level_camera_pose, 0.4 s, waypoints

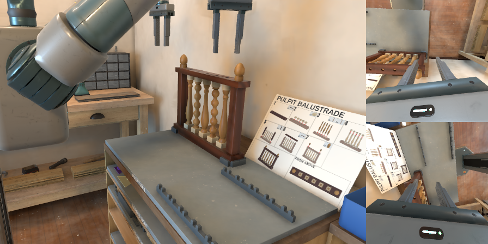R 141 46 933, 0 100 0, -99 0 -14, 60. L -97 47 1350, 0 100 -1, -65 1 76, 60. Base. Camera 497, 1 30 95, 100 -3 0
R535511483500600500401500486060 L476512587500600499435501576060 B500500500

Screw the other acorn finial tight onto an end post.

L475511587
